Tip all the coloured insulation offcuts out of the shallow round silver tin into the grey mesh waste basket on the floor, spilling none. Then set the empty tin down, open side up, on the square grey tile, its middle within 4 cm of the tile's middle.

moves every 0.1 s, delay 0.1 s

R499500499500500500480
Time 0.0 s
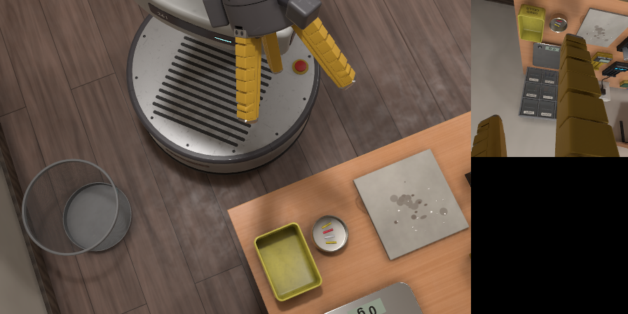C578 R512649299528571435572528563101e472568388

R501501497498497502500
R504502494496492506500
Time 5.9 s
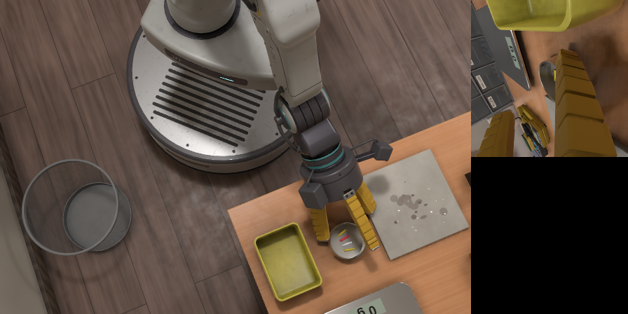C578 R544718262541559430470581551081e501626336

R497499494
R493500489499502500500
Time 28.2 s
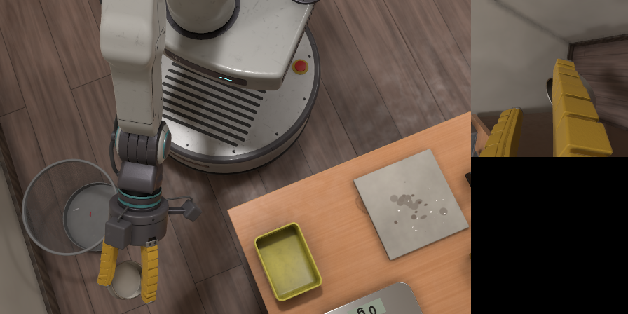C578 R456710242487557419440561552065e469625332

R556472494500500483500
R559477496501499484500
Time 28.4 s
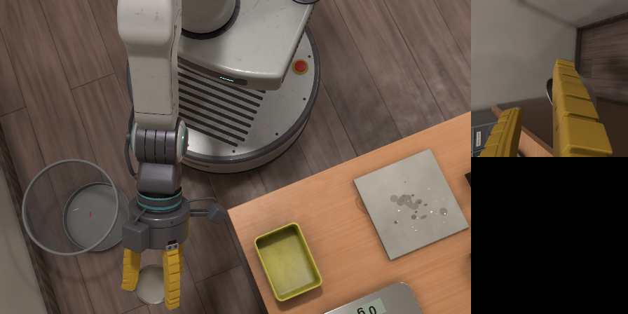C578 R467703240494558418449568552065e473623337

R561482499501497486500
R563487502501496487500
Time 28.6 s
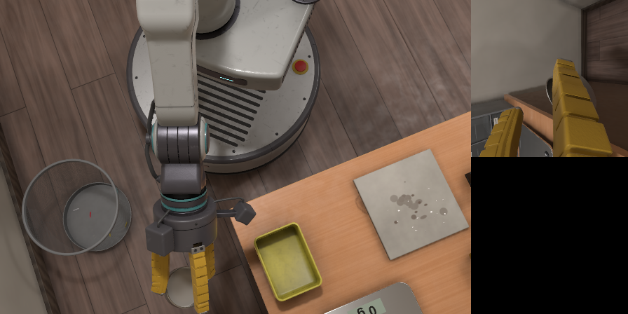C578 R480699239502559419456573552065e477621339

R564492505501495488500
R564497508501494489500
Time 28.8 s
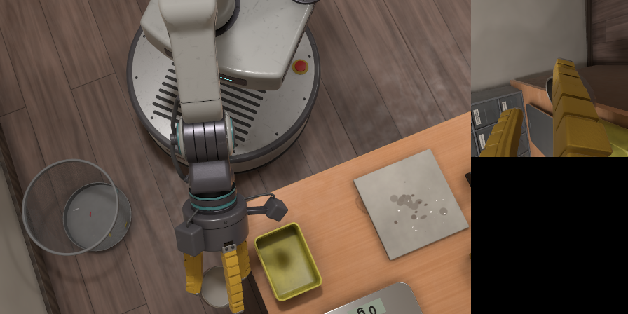C578 R493696240510559420462577552065e480620341

R564500511502493490500
R563502514502493491500
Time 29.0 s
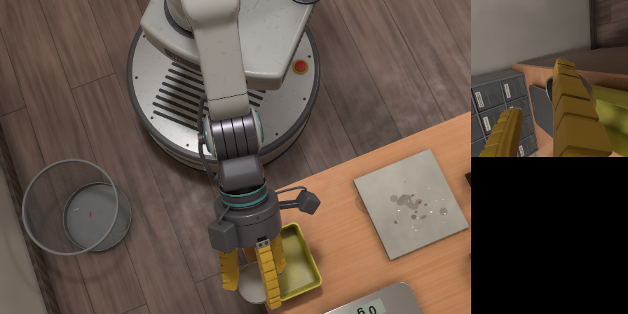C578 R507696242517559421466579551065e484620342

R562502518503493491500
R561503521503493492500
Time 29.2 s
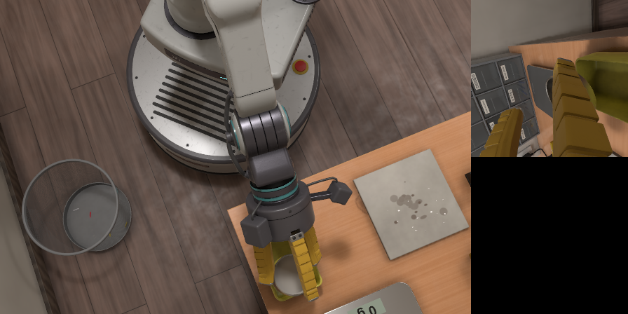C578 R520696245525559423468580551065e487620342

R560504524503492493500
R559506527502491494500
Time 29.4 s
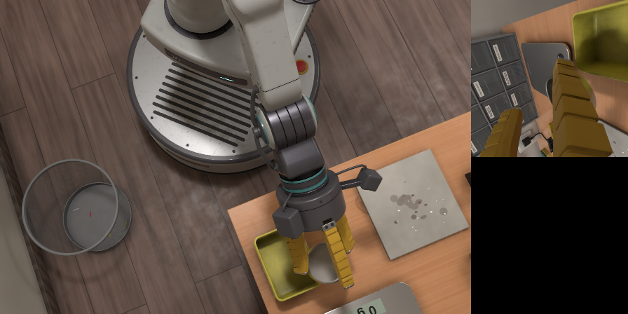C578 R533697250532559426470580551065e491621343

R557508531501489496500
R554510533501488498500
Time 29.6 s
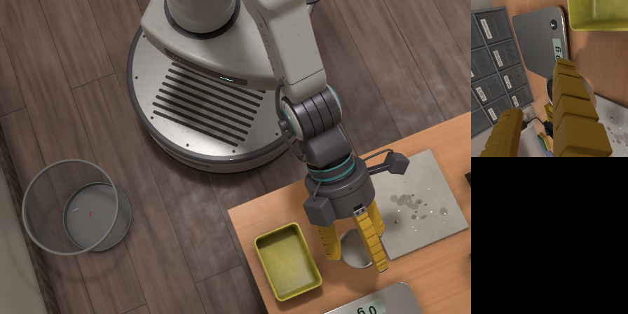C578 R545698255540559429470581550065e494621344

R552512536501488499500
R548514536501488500500
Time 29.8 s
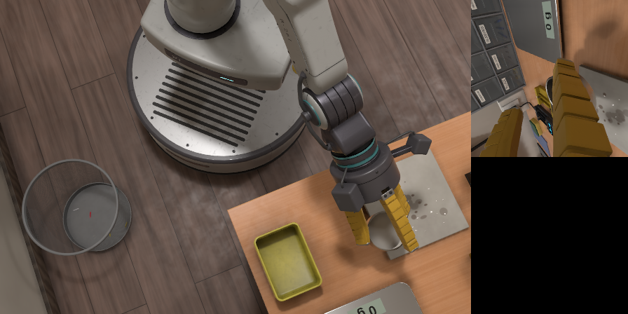C578 R556701262546559433466581548065e498622344

R537521530500490500500
R525527522500493500500
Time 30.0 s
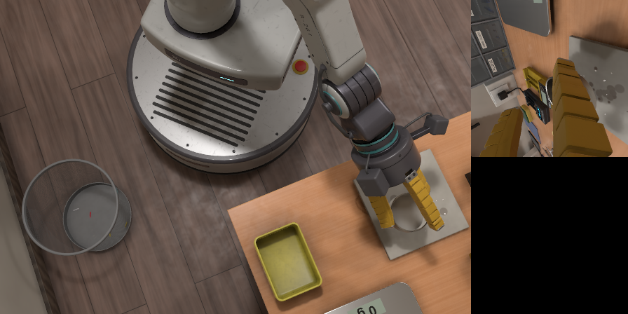C578 R566704270551559438462581545065e502623345

R513527513500496500500
R504522505
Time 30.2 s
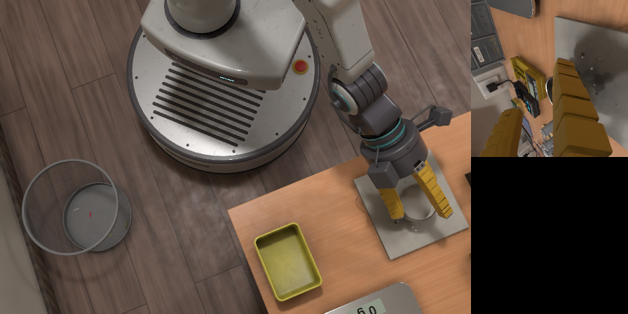C578 R571710274554559440460581544065e506625344

R500516501
R499511499
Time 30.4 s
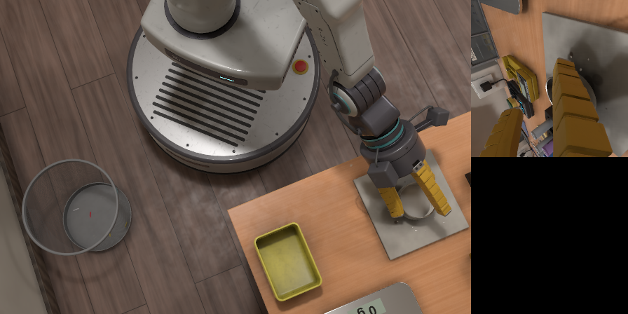C578 R571715274554559440460581543065e509627342

hold
R498501499
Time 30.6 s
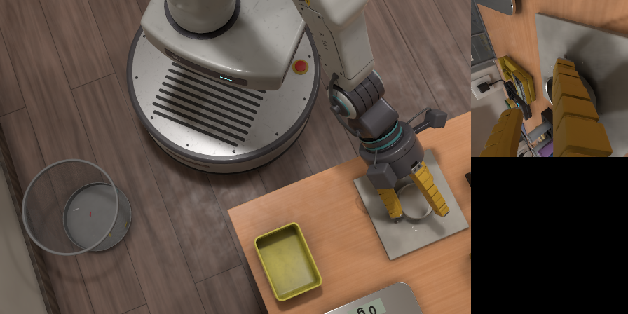C578 R571717274555559440460581543065e510628341

hold
hold
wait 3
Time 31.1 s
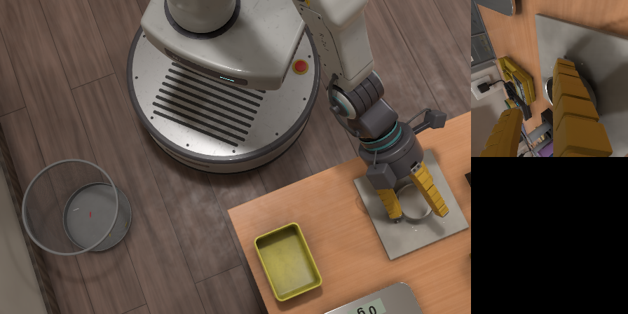C578 R571717274554559440460581543065e510628341

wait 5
R499501500500500499525
R498499501
R496492503
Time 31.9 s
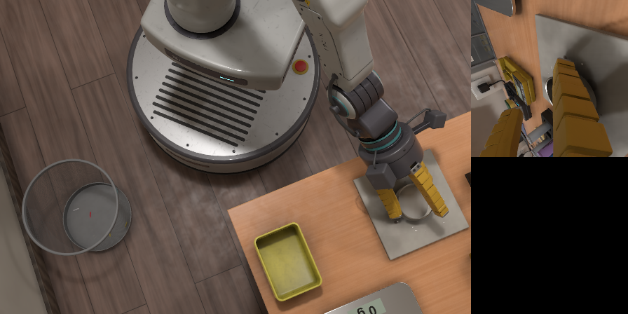C578 R571717274555559440460581543065e510628340

R493482506500500500529
R489470511
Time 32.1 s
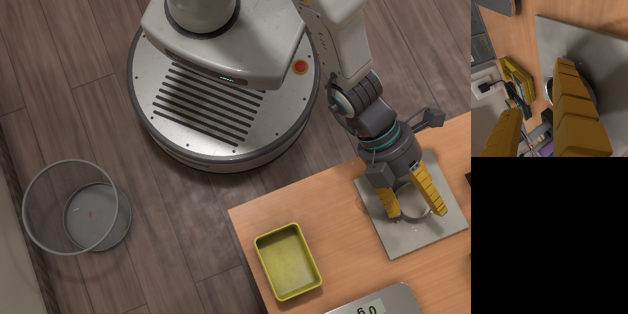C578 R570716275555559440460581543068e509627341

R485461516500500500524
R483458518
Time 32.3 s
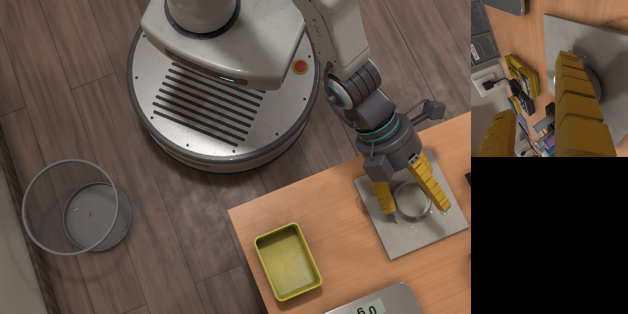C578 R568710277554559440460581543082e505624346

R483460517500500500510
R487469513
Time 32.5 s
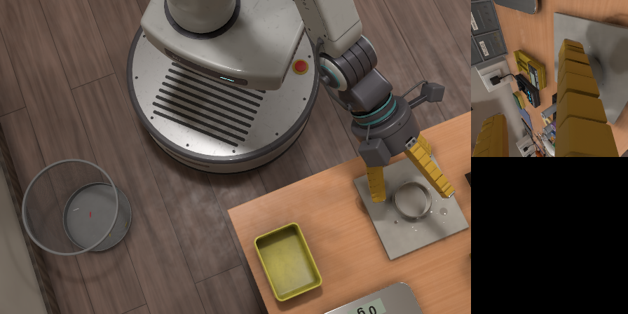C578 R565700281555559440460581543098e499619353

R491479508
R495490504
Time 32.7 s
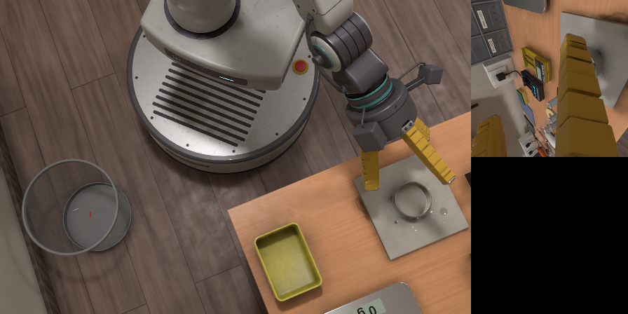C578 R562692285555559440460581543101e492615360

hold
hold
